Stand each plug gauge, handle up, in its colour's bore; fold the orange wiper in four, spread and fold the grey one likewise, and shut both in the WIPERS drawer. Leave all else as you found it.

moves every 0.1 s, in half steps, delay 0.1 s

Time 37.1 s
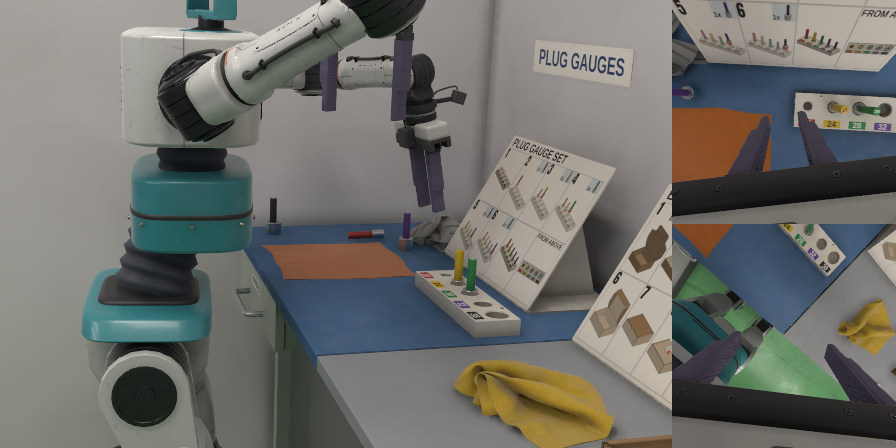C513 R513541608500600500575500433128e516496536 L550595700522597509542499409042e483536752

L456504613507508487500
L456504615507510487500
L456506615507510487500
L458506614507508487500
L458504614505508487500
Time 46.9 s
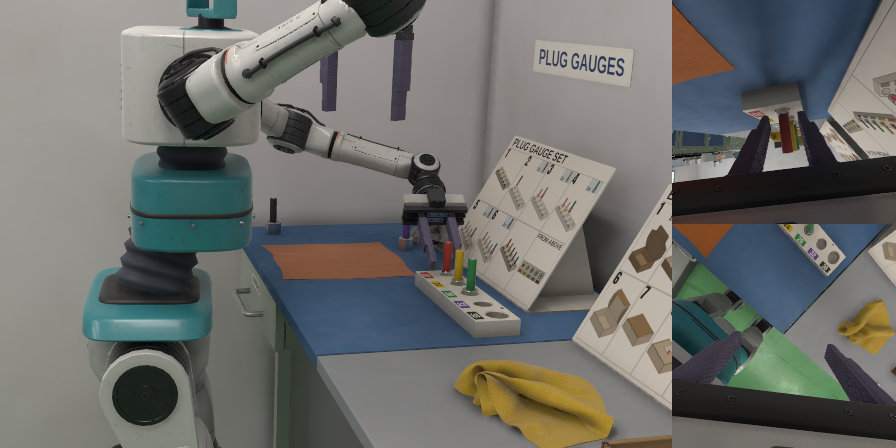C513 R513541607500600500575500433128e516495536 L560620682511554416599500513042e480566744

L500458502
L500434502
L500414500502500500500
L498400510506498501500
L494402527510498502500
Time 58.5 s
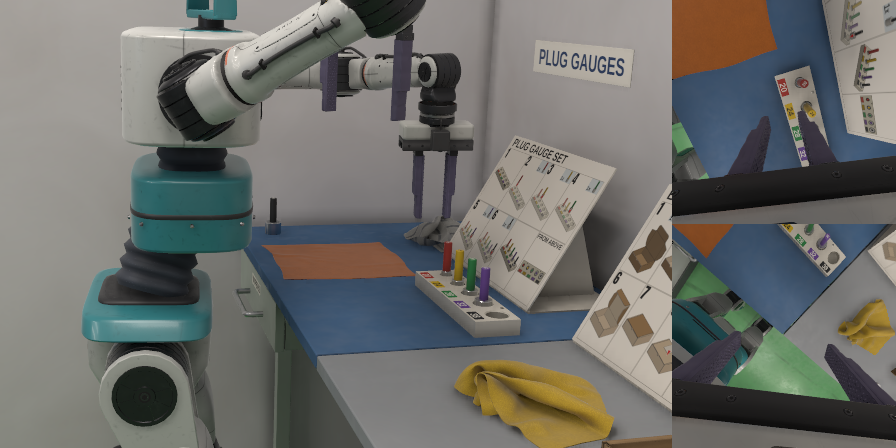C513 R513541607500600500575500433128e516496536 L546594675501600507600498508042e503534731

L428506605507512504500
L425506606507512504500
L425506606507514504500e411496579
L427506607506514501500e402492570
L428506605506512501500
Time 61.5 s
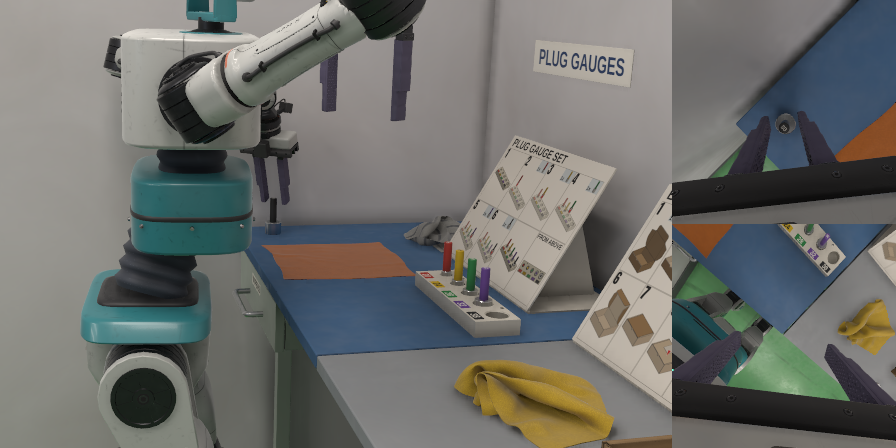C513 R513540608500600500575500433128e516496536 L471616784511595528593500462042e393530750

L500536500
L500520498
hold
hold
hold
L500500500500500500460
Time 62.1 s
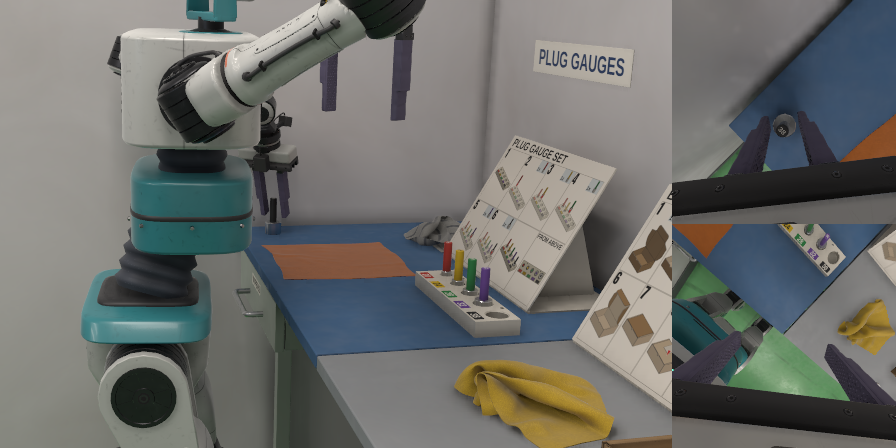C513 R513541607500600500575500433128e516496536 L471621784511595528593500462042e394530751

L500500500500500500460
L500500500500500500460
L500500500500500500468
hold
hold
L500488500
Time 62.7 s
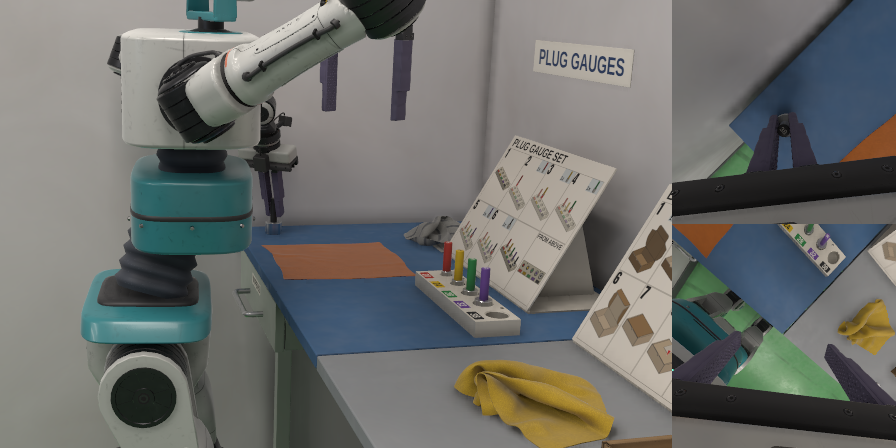C513 R513541607500600500575500433128e516496536 L471621784511595528593500462015e394530751

L500466500
L500434500
L500404500e479500485
Re500494498 L508390490500502500500e488504491
L523390470500504500500e503502503
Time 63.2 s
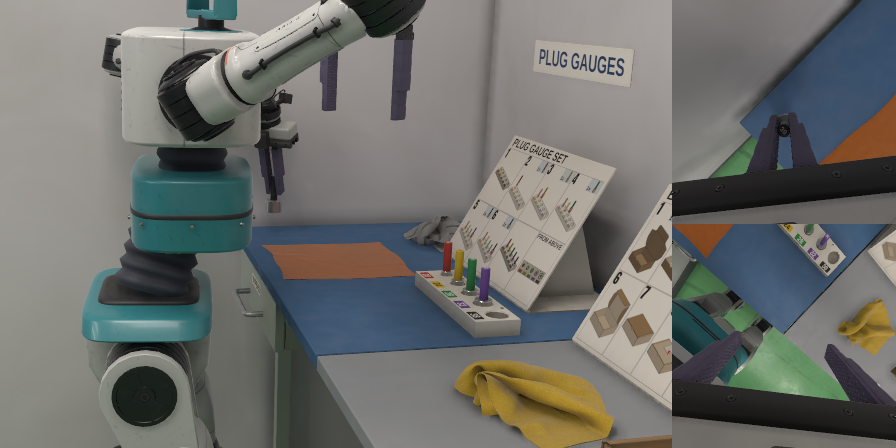C513 R513540608500600500575500433128e516495536 L472602783512595527592500462015e391530749

L539416445500508500500e519500515
L558456416500514500500e539504529
L570488397500518500500
L575500394500518500500
L571504393498518500500
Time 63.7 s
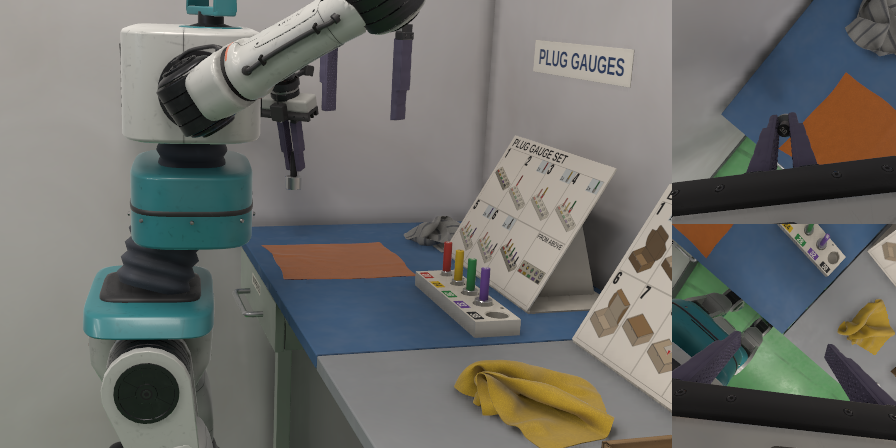C513 R513541608500600500575500433128e516495535 L487591760514595526587501450015e403530757

L573502393498518500500
L571502393500518500500
L573502393500516500500
L573502393498518500500
L573502393498518500500
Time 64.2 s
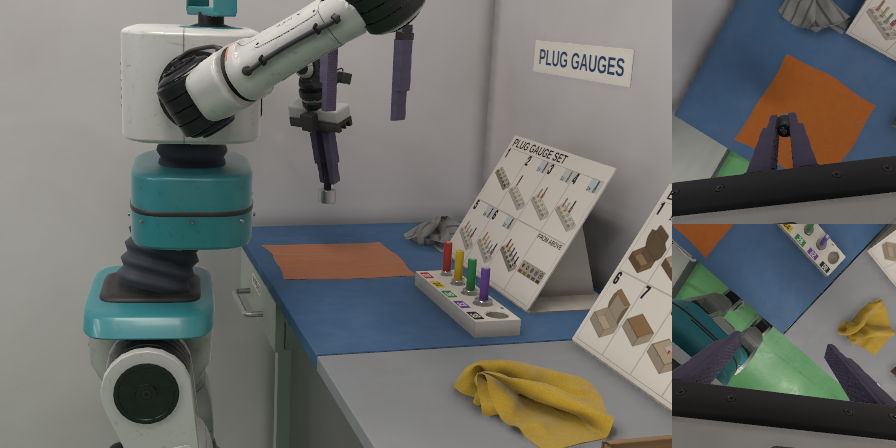C513 R513541608500600500575500433128e516495535 L507591731518595524577501437015e439532765

L571502391498518500500
L571502391498518498500
L571502393498518498500e633504454
L571502393500518500500
L573500393500518500500
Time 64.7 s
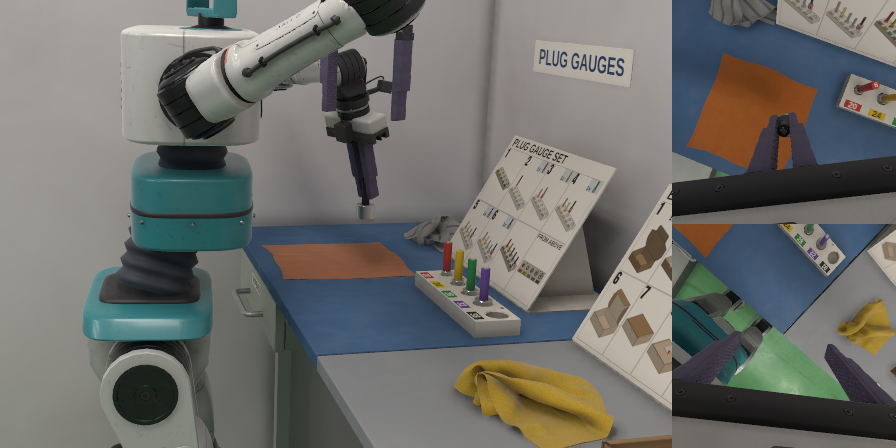C513 R513541607500600500575500433128e516495536 L526593702521596520566501425015e478535755

L571500391498518498500
L571502393498518498500
L571502393498518500500
L571502391498518500500e571496413
L571502391498518498500e561492411
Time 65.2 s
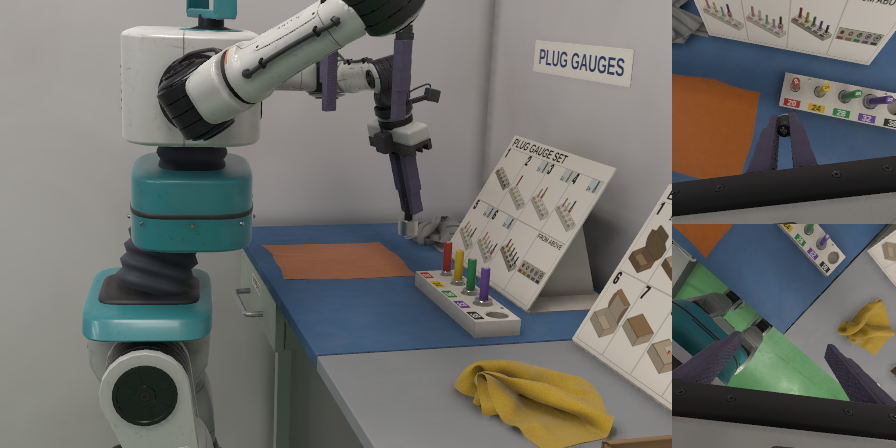C513 R514541608500600500575500433128e516495536 L546593672524596516553501415015e503536731

L573502393498518498500
L573502393498518498500
L573502393498520498500
L573502393498520498500
L570500397498518498500
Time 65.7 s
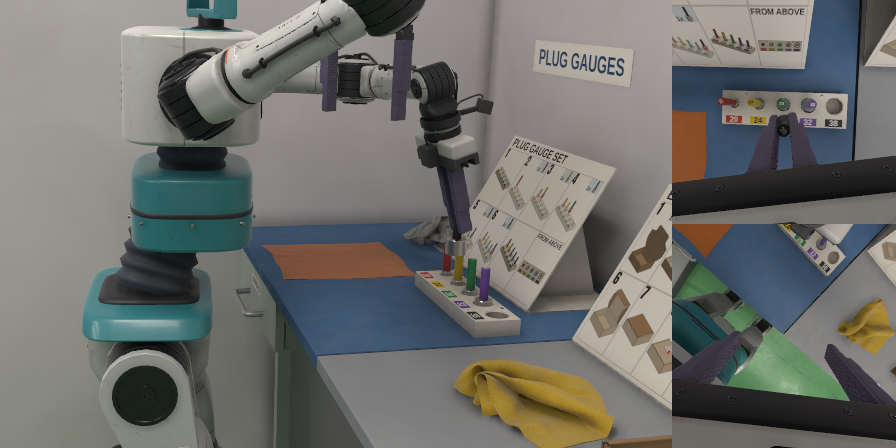C513 R513541607500600500575500433128e516495536 L565595643526596512538501408015e515535702

L566500404498516498500e511492394
L556498422499514496500e503492411
L541498444499510496500e498492434
L523498468498506498500
L510498490
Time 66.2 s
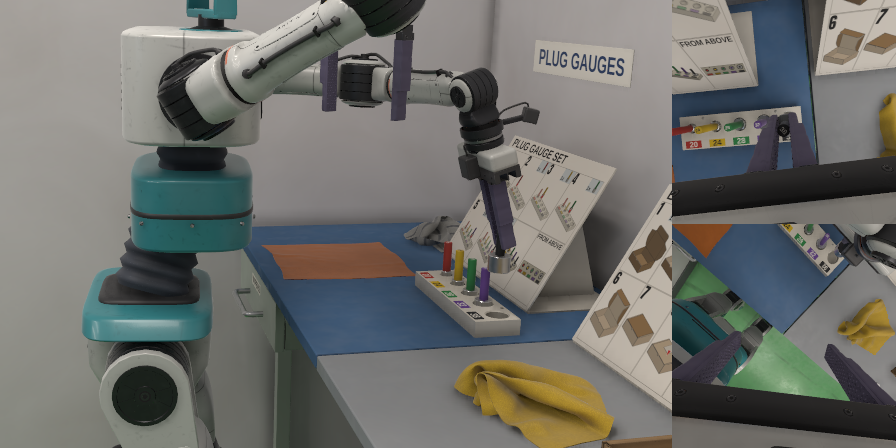C513 R513541607500600500575500433128e516495536 L577595624528596509528501404015e516534680

hold
hold
hold
L500516500
L500536500
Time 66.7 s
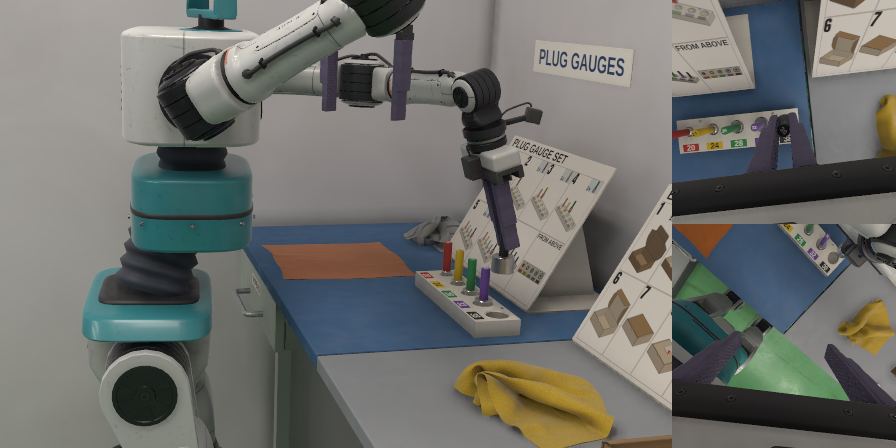C513 R513541607500600500575500433128e516495536 L578596624528596508528500404015e516534680

L500552500
L500560500
L498560500
L498550502
L498536500
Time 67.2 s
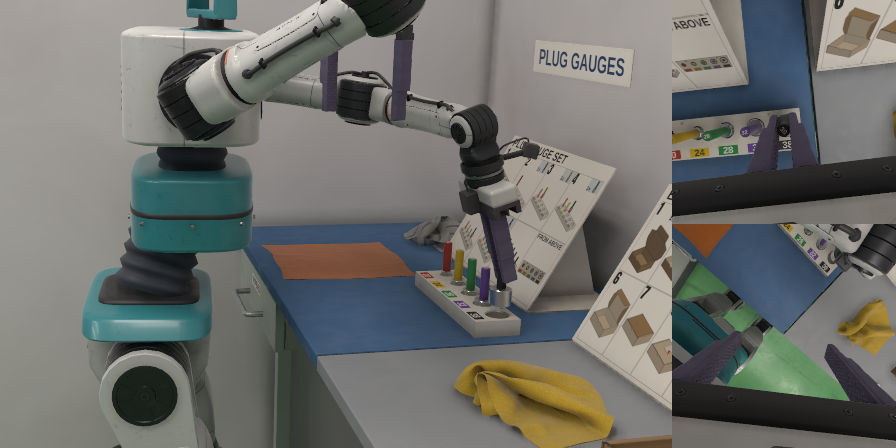C513 R514541607500600500575500433128e516495536 L578612624528596509528500404015e515543680

L500526500
L500522500
L502522500
L504524501
L502516498
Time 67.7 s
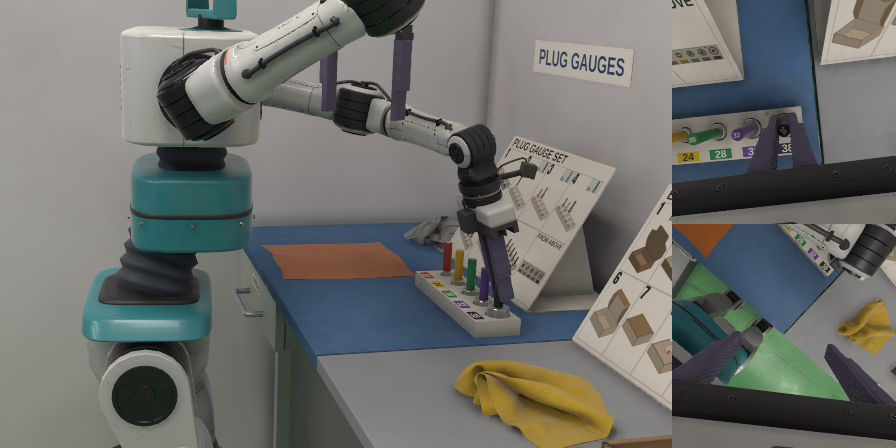C513 R514541607500600500575500433128e516495536 L577619624527596509528501404015e514547679

hold
hold
hold
R502500500500500500460 L504506499498500500527
R500500500500500500460
R502500498500500500460
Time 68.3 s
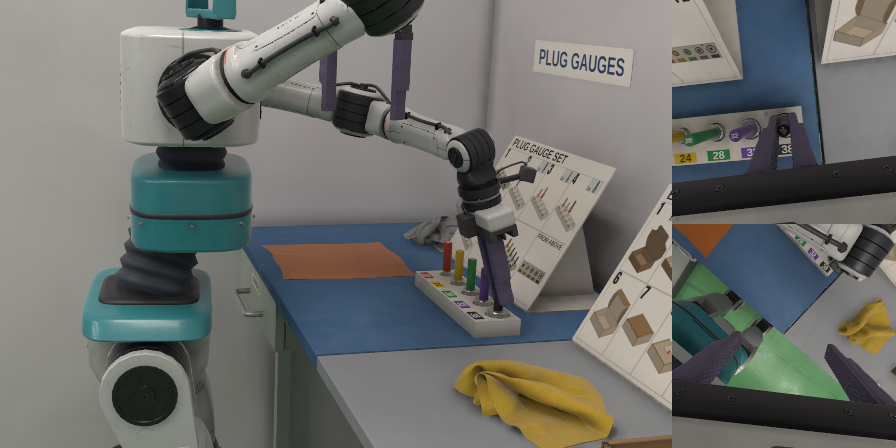C513 R513540608500600500575500433128e516495536 L577619624528596509528500404015e514547679

hold
hold
R498500502
hold
hold
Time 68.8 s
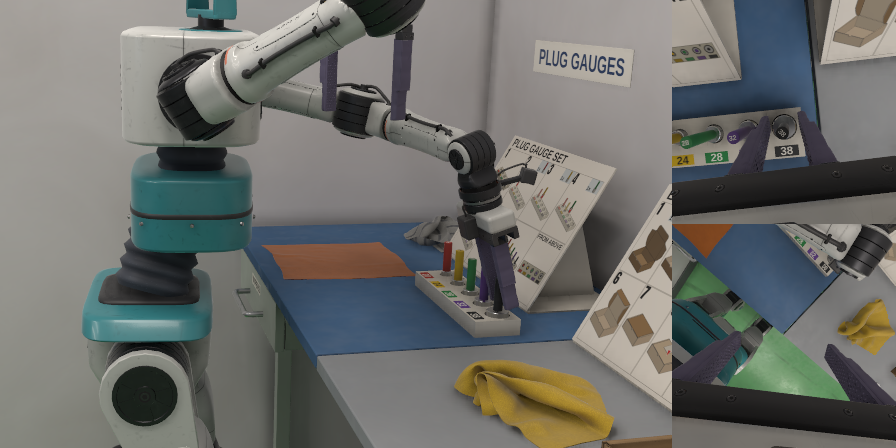C513 R513541608500600500575500433109e516495536 L578620624528596508528500404042e514547679

R500500500500500500460
R500500500500500500460
R500500500500500500467
hold
hold
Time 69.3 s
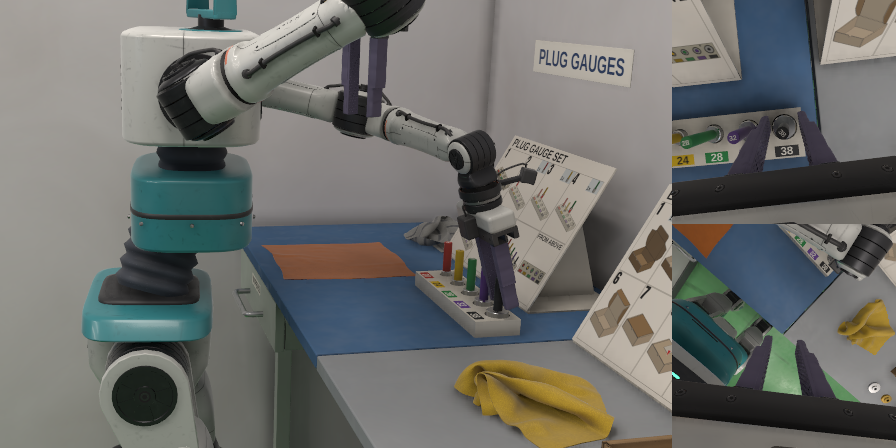C513 R513541608500600500575500433036e516495536 L578620624528596508528500404042e514547679

hold
R502510500500498500500 L500488500
R503530503502496498500 L500466500e506476501
R508556508503494497500 L500438502e509460504
R516580512505490497500 L500410502
R525594518505488497500 L507404522500492502500
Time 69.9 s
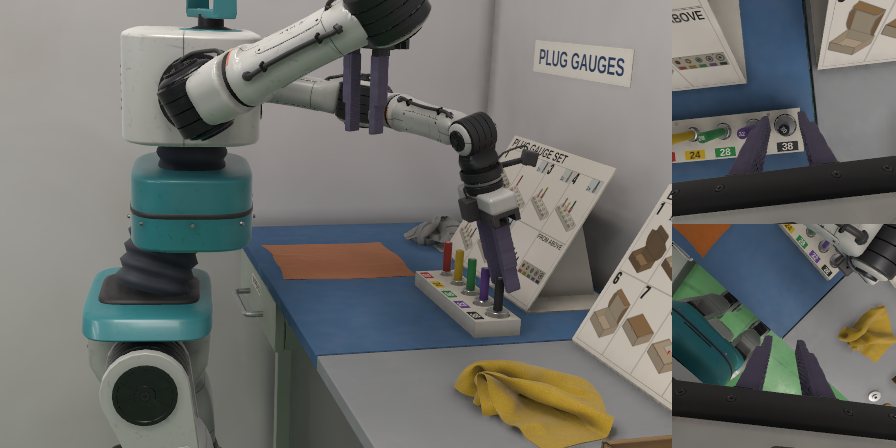C513 R515552609502600502578500437036e518501534 L578607624529595508528500404042e516540680

R535602526507488495500e522550501 L520416558499480504500
R544602532507486495500e522550503 L529446590499468506500
R549600536507486495500 L533480612498458508500
R555596539507488495500 L527504619496452509500
R562592543507490495500 L518514623494448509500
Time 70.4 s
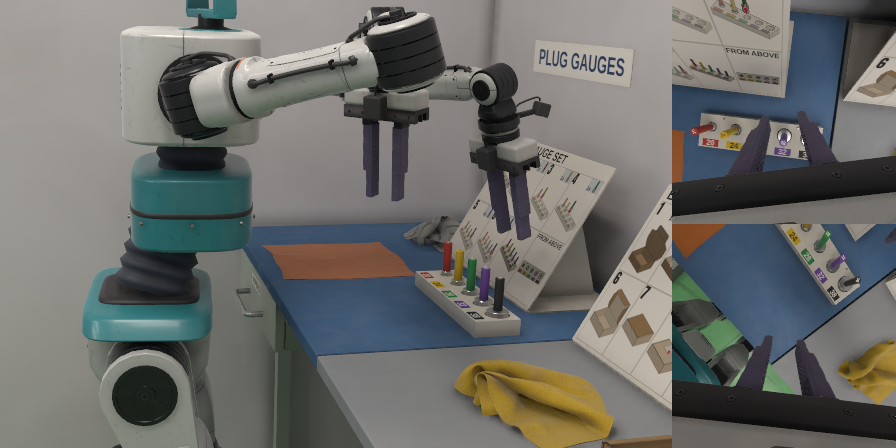C513 R527580618504600508585501447036e525516537 L585595648519597513557500418042e516534690

R562584544505490495500 L502516619494446507500e494504562
R558574542505490495500 L487516612494446507500
R550556534505492495500 L480512588495452505500
R538538525 L480510561495464503500
R524522513503498497500 L484506533498478502500
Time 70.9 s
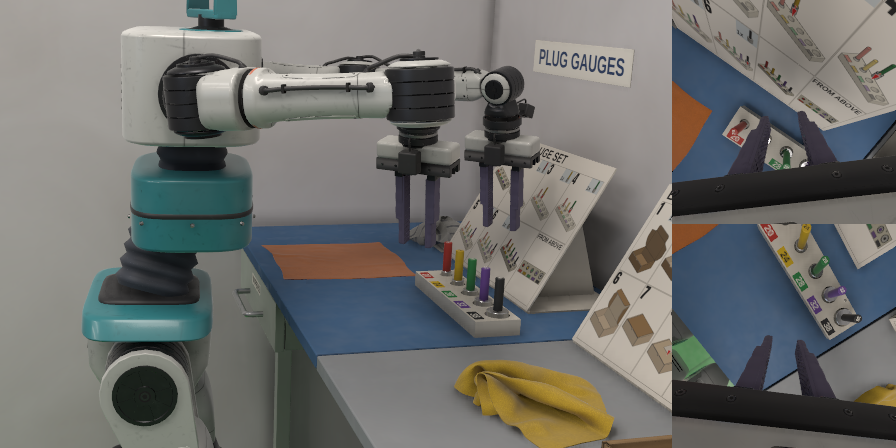C513 R541598628506599512589500454036e530527544 L582598675508599514587500451042e514537706

R511508507 L491502512
L498500502
hold
hold
hold
L500498500 B500500501
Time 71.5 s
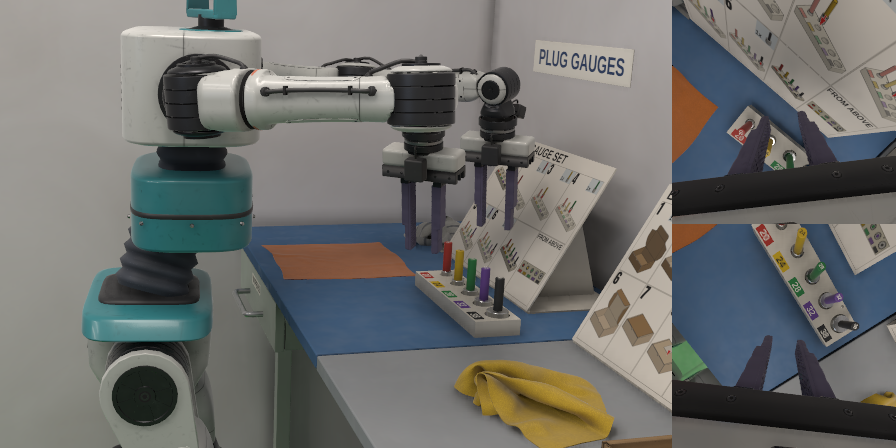C513 R542599628507599513589500455036e530527545 L581599676507599514589500455042e513537708

B499500506
B497500517
B495500530
R500500502 L499500504 B494500542
B493500552
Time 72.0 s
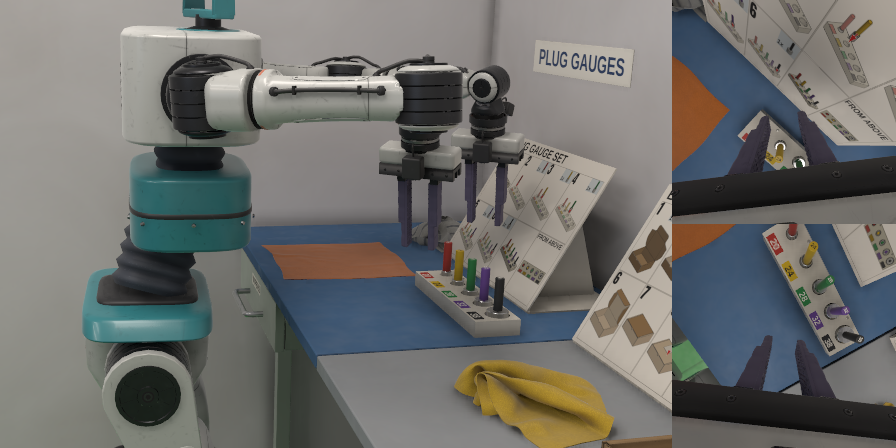C513 R540599637506599514593500462036e534527553 L575599688506599515593500462042e504537714

R500500502 B491499560
R500500502 L498500502 B490499567
B489499572
B489499576
B489499577
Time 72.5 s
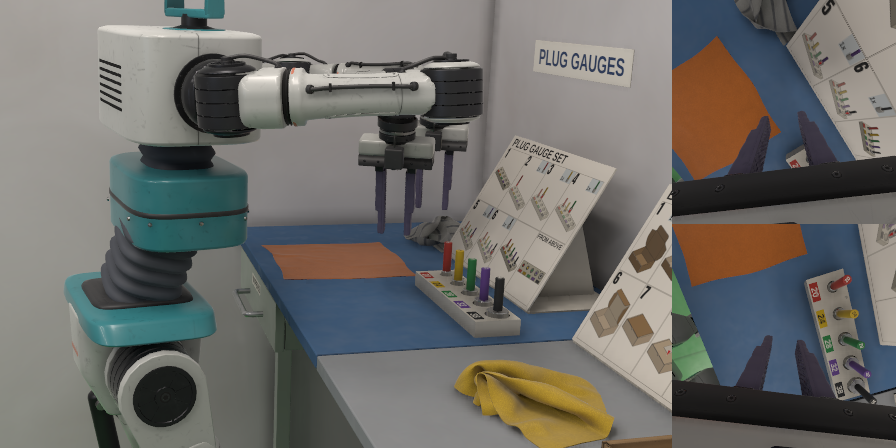C513 R529599663502599515599500487036e545527580 L548599721502599515599500487042e474537728

B489500575
B489500571
B490499566
B491499560
L502500498 B493500551
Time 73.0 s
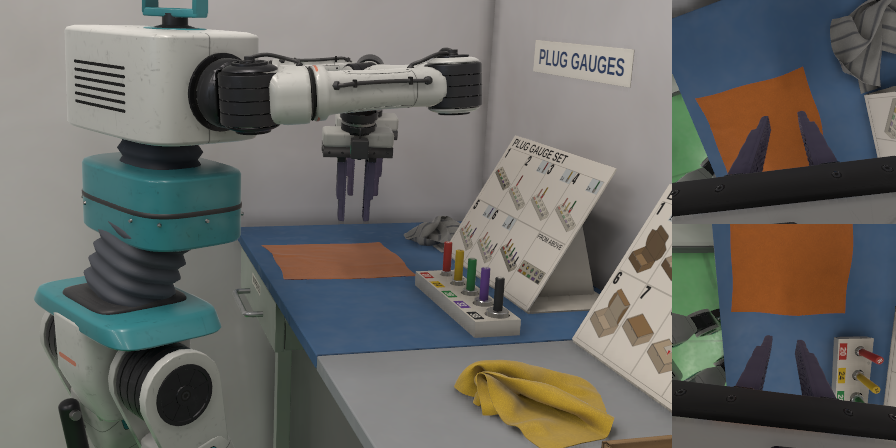C513 R510599684498599515599500514036e548527608 L514599746498599515599500514042e440537733

B494500540
B496500528
R500500498 L502500498 B497500516
R503500497 L505500497
R502500498
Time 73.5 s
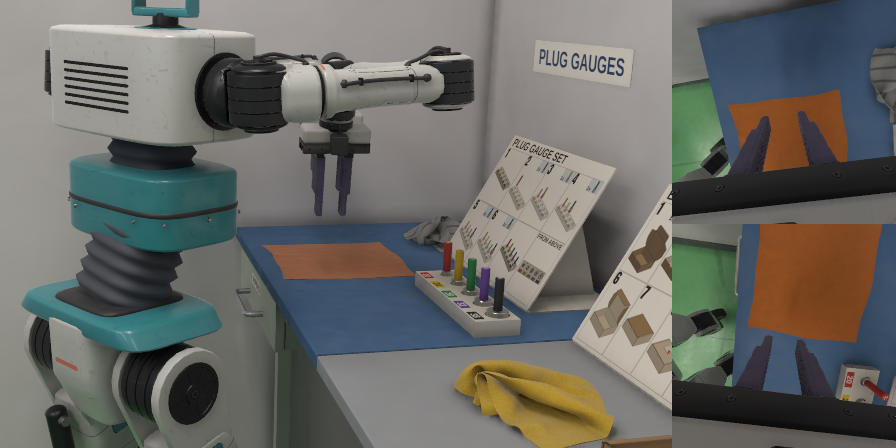C513 R502599690497599515597500523036e547527618 L501599752497599515597500523042e429537732

hold
hold
hold
hold
hold
R508516508 L500516500500500500494
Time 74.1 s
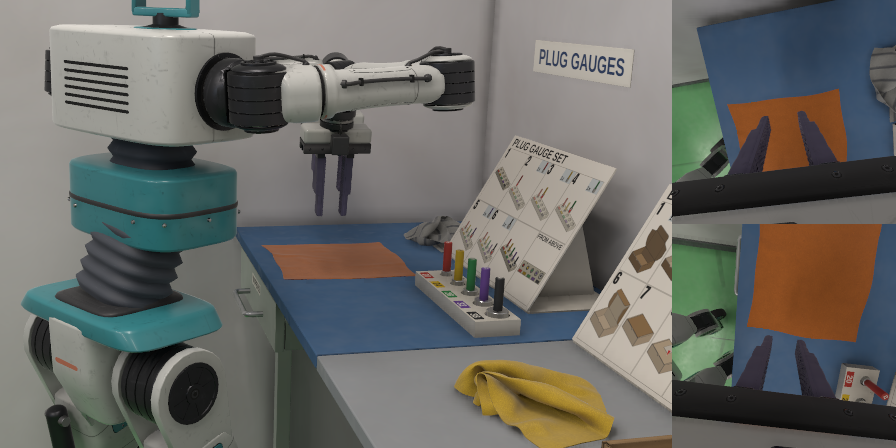C513 R503599690497599515597500523036e547527618 L501599752497599515597500523042e429537732

R518534518 L502534500
R528556529 L504556501
R535570535 L502568498
R537576537 L502574498
R533574534 L504574499
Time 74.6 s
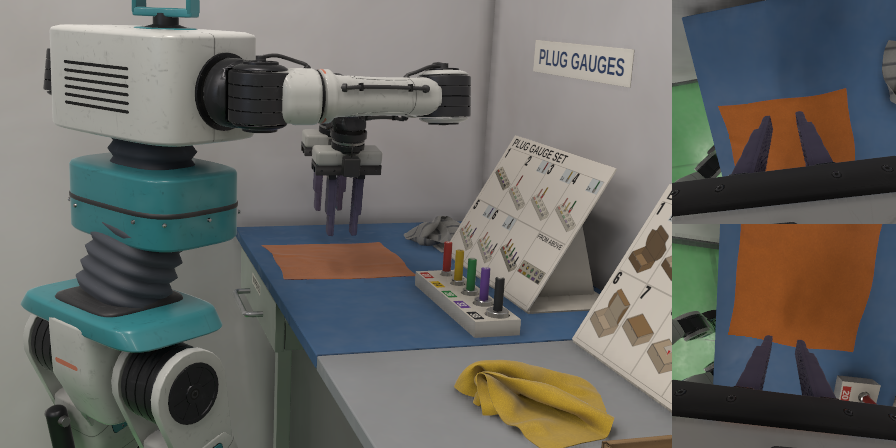C513 R511614698496599514597500523036e546536622 L502614752496599515597500523036e430545731

R523564524 L502566498
R511552513 L500554498
R503542505 L500542500
R500536500 L502534500
R502532500 L500532500
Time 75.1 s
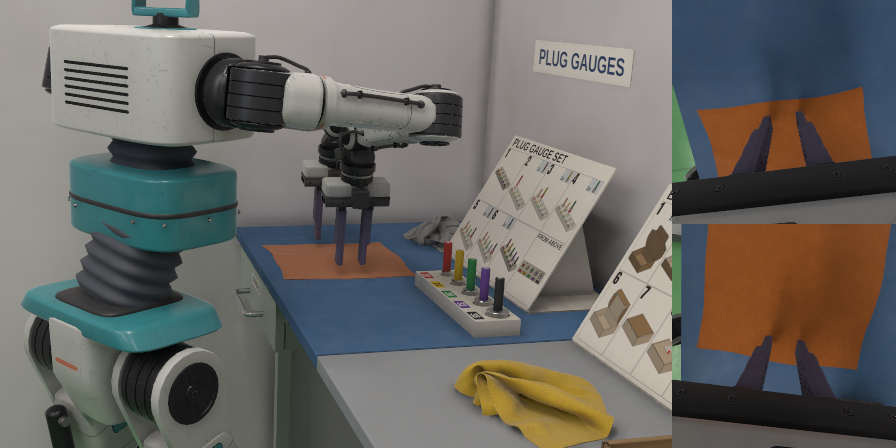C513 R514628702497599515597500523036e544543624 L502628752496599515597500523036e431552728

R500528500 L500528500e501506496
R500516500 L500516500
hold
L500504500498500500500
hold
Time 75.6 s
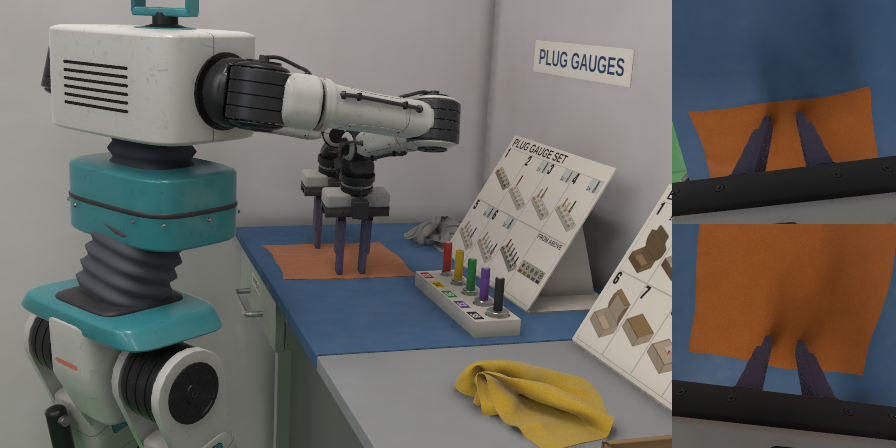C513 R514631702497599515597500523036e543545624 L502631752497599515597500523036e432553727

hold
R500504498500500500490 L500504500500500500490
R500504498500500500490 L500504500500500500490
R500506498498500500490 L500504500500500500490
hold
R502504498500500500490 L500504500500500500490
R502504498500500500490 L500504500500500500490
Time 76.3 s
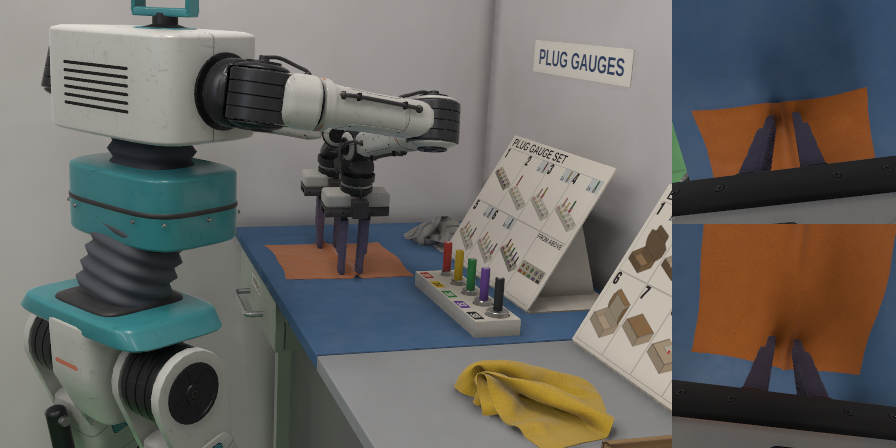C513 R514631702497599515597500523018e543545624 L502631752497599515597500522027e432553727

R500504498500500500491 L500504500500500500490
R500504498498500500492 L500504500500500500490
hold
R500504498500500500495 L498504500500500500492
L498504500500500500492
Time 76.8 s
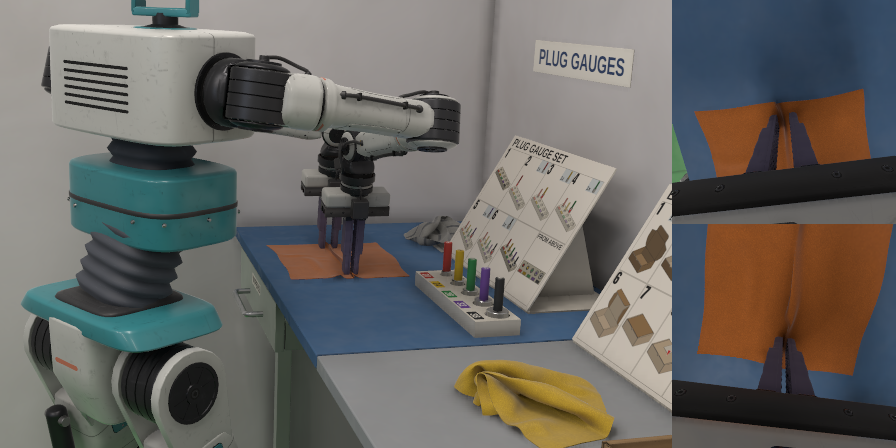C513 R514631702497599515597500523002e543545624 L502631752497599515597500522013e432553727

L500504502500500500495
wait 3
R500506498
L500506502
hold
R500504498 L500502500
R500488498 L498488502
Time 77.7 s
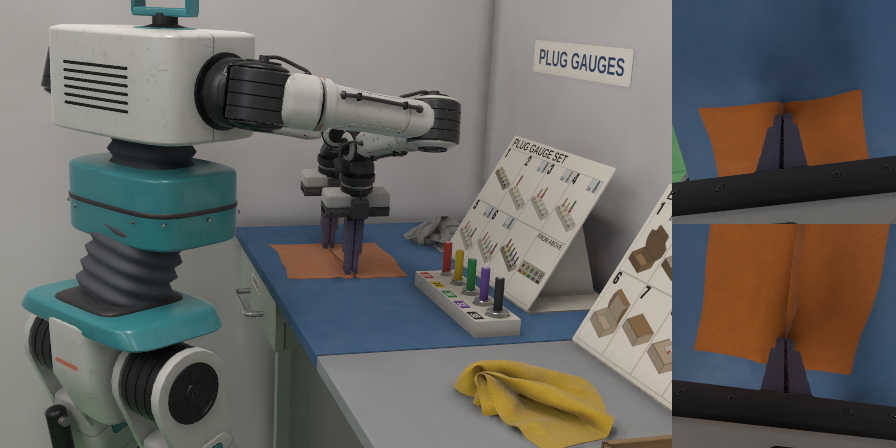C513 R514631702497599515597499523002e543545624 L502631752497599515598499522002e432553727

R500468498 L500466502
R502444500500500498500 L503442503500498498500
R505430503499500494500 L504430501501498494500
R511420505500500490500 L507422504502498490500
R513416505503498486500 L511416505501500486500e474462525
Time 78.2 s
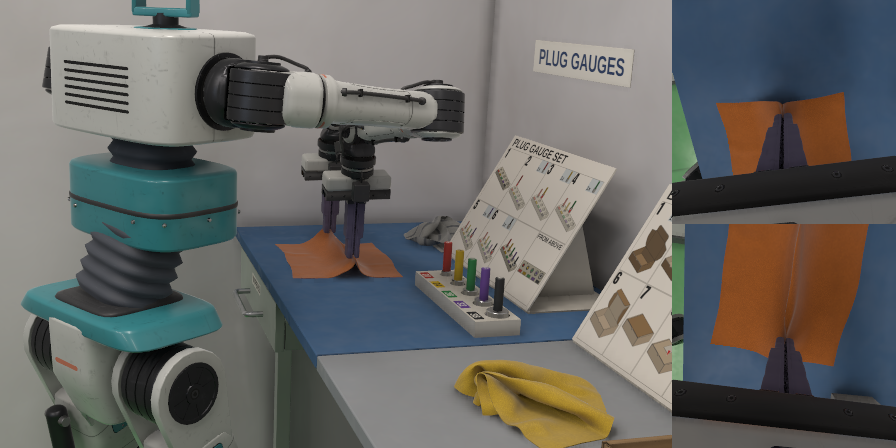C513 R515618702500599515597497523002e545537624 L503618752500599516597496523002e428547732

R515414505503498484500 L512414503502498484500e472460525
R515420505503498484500 L511420505503498486500
R511438505503500488500 L507438504502500490500
R507458504502500492500 L506458501502500492500
R504478501 L504478501
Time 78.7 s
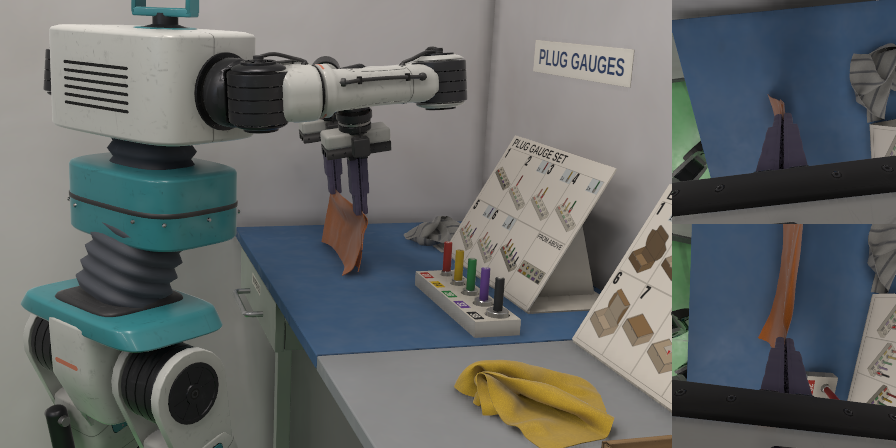C513 R518598703512597519596484524002e544526624 L506598753512598518596484524002e423539736

R500494500
L502502500
hold
hold
hold
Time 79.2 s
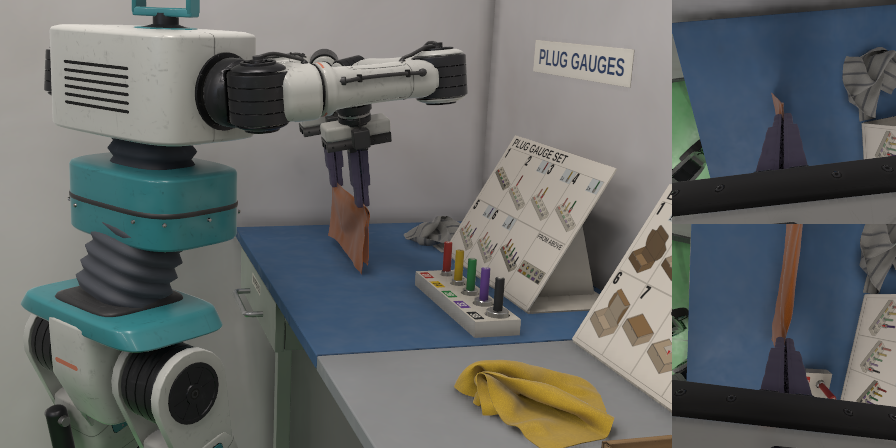C513 R519596703513597519596483524002e544525624 L506596753513597519596483524002e423538736

hold
hold
hold
hold
hold
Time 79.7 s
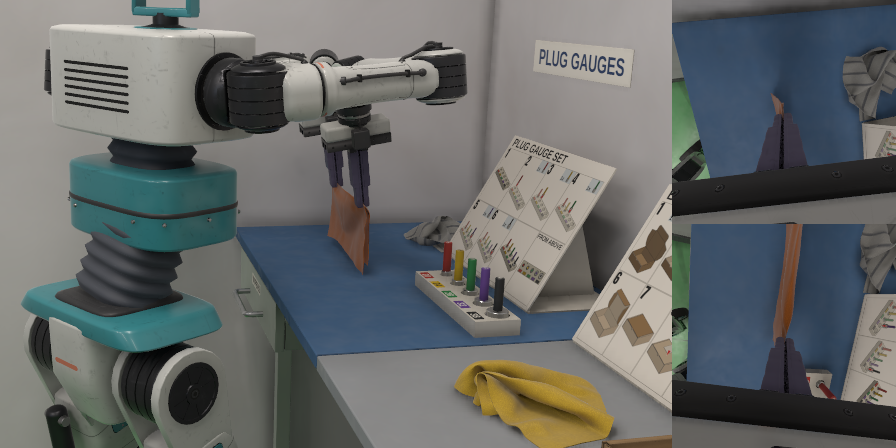C513 R519596703513597519596483524002e544525624 L506596753513597519596483524002e423538736

hold
hold
hold
hold
hold
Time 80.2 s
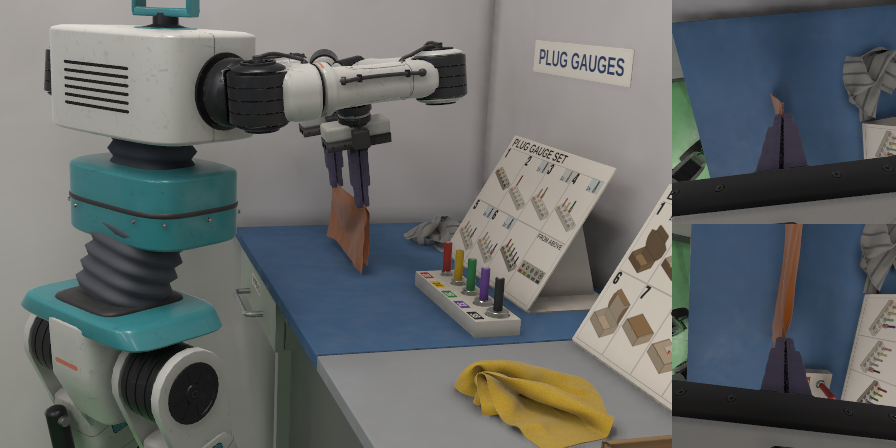C513 R519596703513597519596483524002e544525624 L506596753513597519596483524002e423538736

R484512497502500492500 L484514497502500492500
R469528493503500486500 L469528493503500486500
R455540490504500480500e483502531 L455540490504500482500
R448548486504500480500e477506540 L450548487504500480500
R444552485503500484500 L444554485503500484500
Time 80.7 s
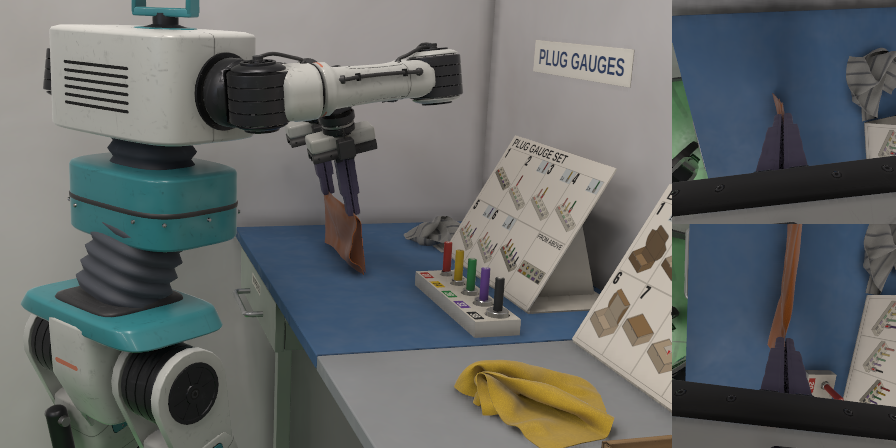C513 R511603701523595521593472523002e541526630 L499603751523595522593472523002e406546742

R442556485502500490500 L442556485502500490500
R442558485 L442558485e433520506
R442556485 L442558485
R446552486 L446552486
R452546487 L450546487
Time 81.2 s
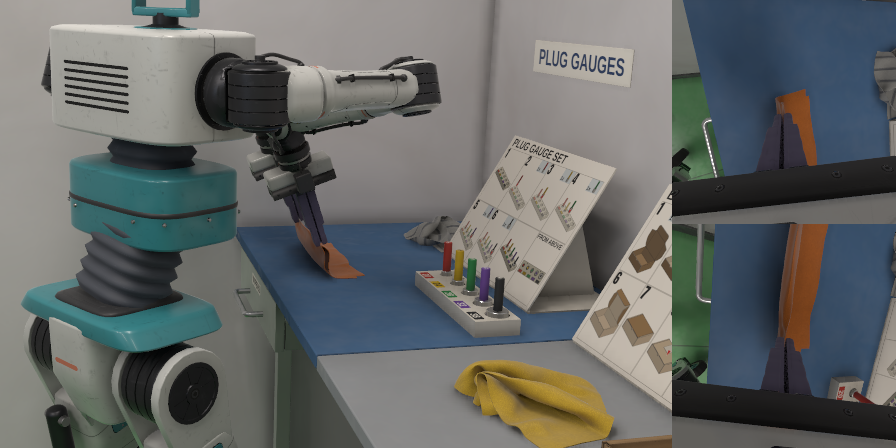C513 R496618697529593523591466523002e533535640 L483618747529593523591465523002e388553744

R459538489 L459538489
R467528493 L469528493498500500500
R482514496 L482516496
L494504499
hold
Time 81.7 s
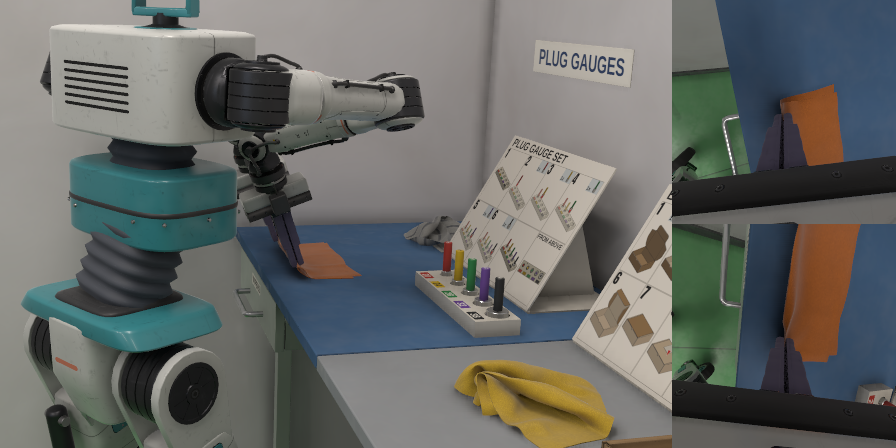C513 R487626695529593523591466523002e529539644 L475626745530593522591465523002e381555743

hold
R500500500
R500500500500500500528 L500500500500500500528
hold
hold
hold
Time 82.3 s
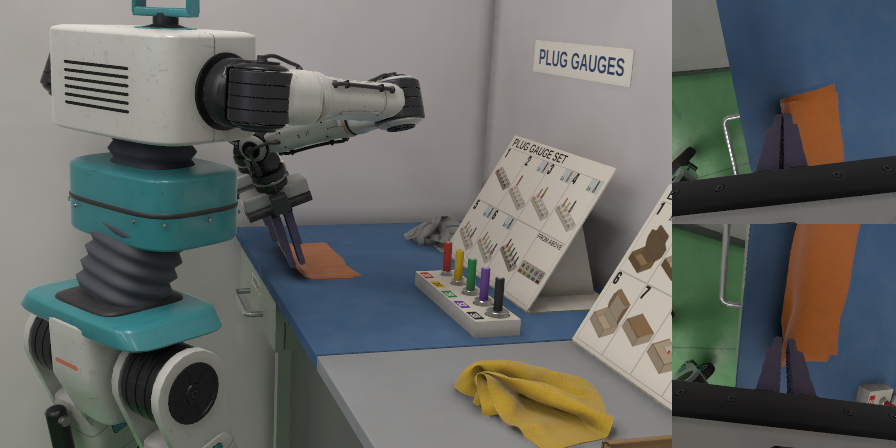C513 R487626695529593523591466523029e529539644 L475626745529593522591466523008e381555743

hold
hold
R496500499 L496500499
R479500495 L480500496
R461498489 L461498491
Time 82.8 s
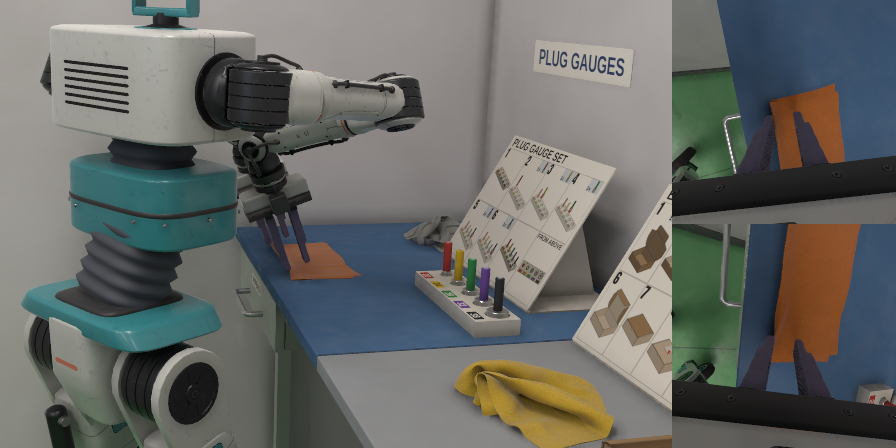C513 R485626695529593523591466523030e528539645 L473626745529593522591466523030e380555743

R452480487 L452480487
R454456488500504500500 L451456489502502500500
R481432492500524502500 L468432495503516505500
R513424497497548503500 L485424501505532507500e484454507
R537440498497568505500 L501438506506544510500
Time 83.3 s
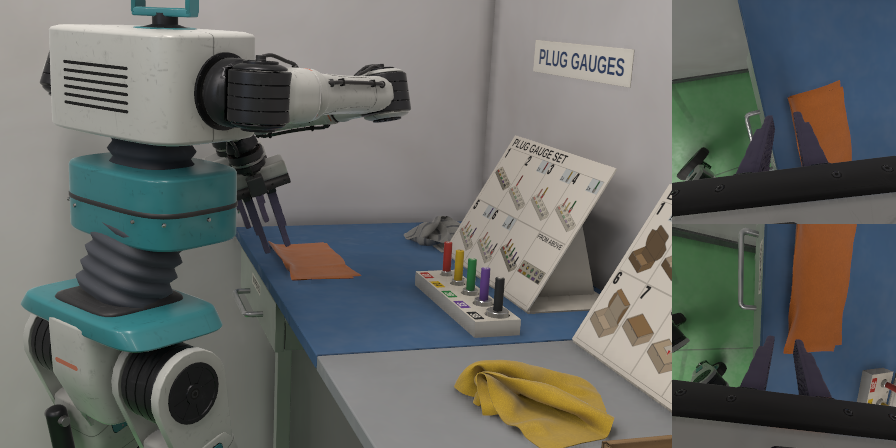C513 R479613692531593517594467506030e524535649 L463613743530593521594467511030e369547743

R548462498497580505500 L506462510508550512500
R551474501499584506500 L511474513510552510500
R549480501499584506500e510482492 L512480511510552508500e503492503
R545484502501582506500e510480492 L510482508510550508500e505486503
R538484506503582505500 L508484508511546507500
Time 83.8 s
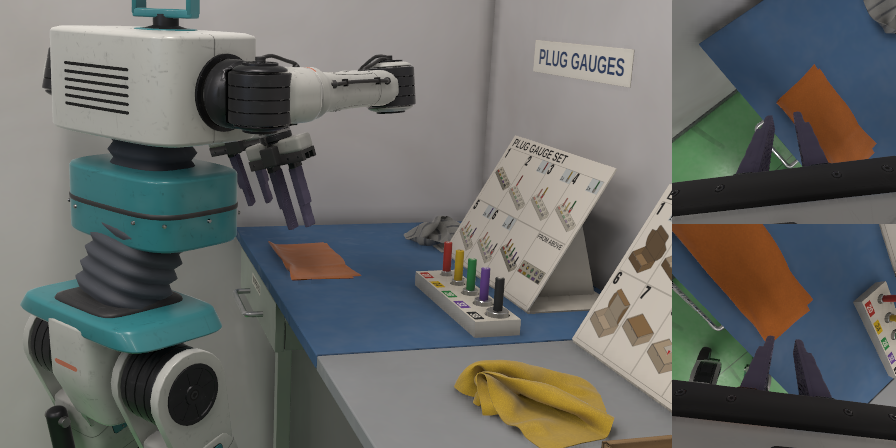C513 R491605692528596491573473438030e527531647 L465605746530594515590477463030e370542744

R531486507505584505500 L509486506511542505500
R527488508505584505500 L507488506509540504500
R523490509505582503500 L507488504507536506500
R518492512505582503500 L505490503507532506500
R513494515505582503500 L504494501507530504500
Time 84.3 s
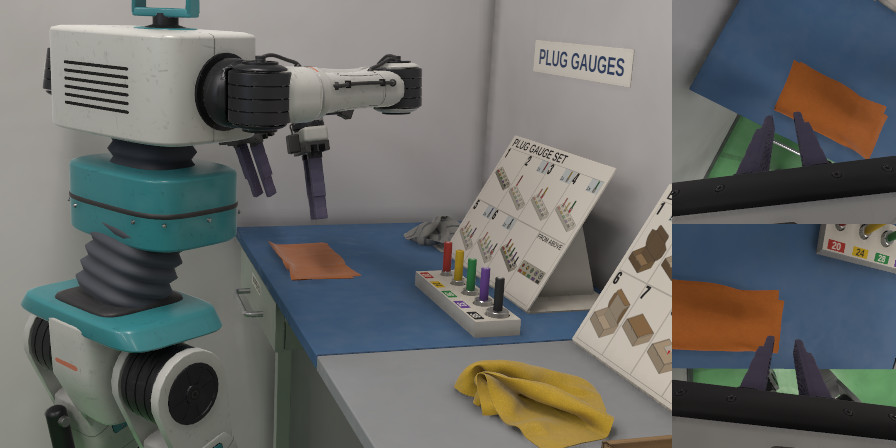C513 R498602695511597479507478403030e529533645 L467602747531594512571485432030e372540745

R511496517508584502500 L504494501505528503500
R508496518508584502500 L504494499505524503500
R506496518506582501500 L504496499505522503500
R506496520506582499500 L505498497505522503500
R505498522507584497500 L503498497505522505500
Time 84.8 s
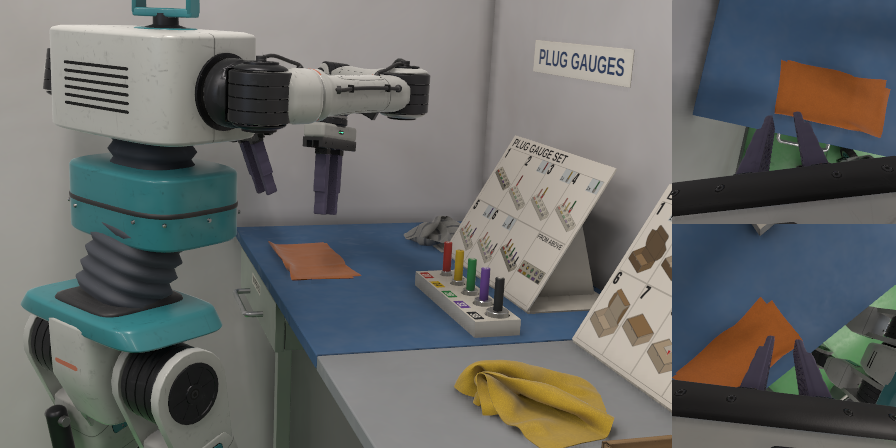C513 R501601700494598483436483425030e532534641 L469600747530595510553491416030e373540745

R505498522507584495500 L503498497505522505500
R507498522505584495500 L503498495503520503500
R505496524503584495500 L506496493504520501500
R505496526504584493500 L508496490506518501500
R504498528504582493500 L512498484505516503500e514490503
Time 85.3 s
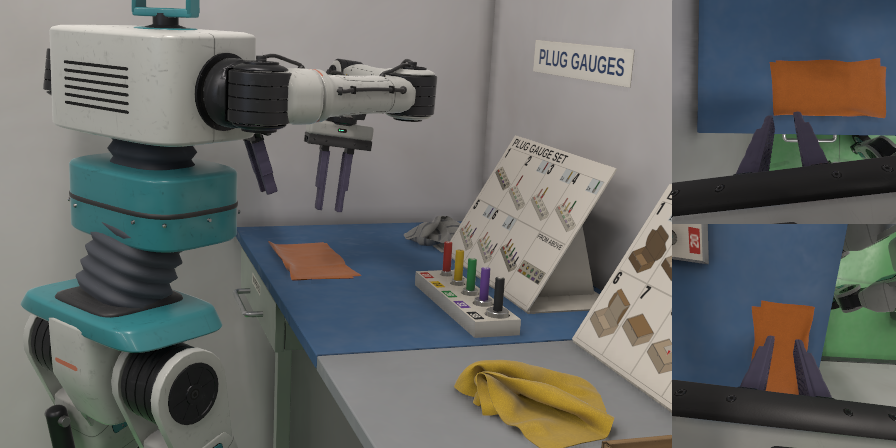C513 R502600706490599494401490494030e534534639 L470599745529595508536497407030e375539745

R504500530501582494500 L515498479503516503500
R502498535501584494500 L518496473502514500500
R498498538500584492500 L520498466502512500500
R493498541500584492500 L527498453502508500500
R490500545499582494500 L533498444
